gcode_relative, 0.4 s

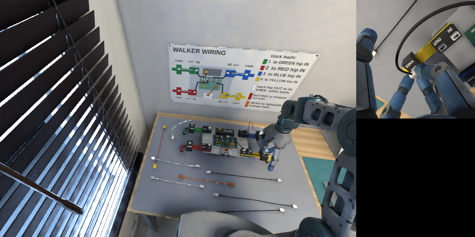R 499 -149 126, 0 0 -100, 100 5 0, 90, tips 0 -94 157, 11 0 159, 0 16 158, -18 0 160. Base. Camera 17 178 805, 65 13 -75, 19 -98 0

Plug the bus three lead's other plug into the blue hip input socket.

G91 G1 X-4.9 Y-0.4 Z0.6 A0.0 B0.0 C0.0 S90.3
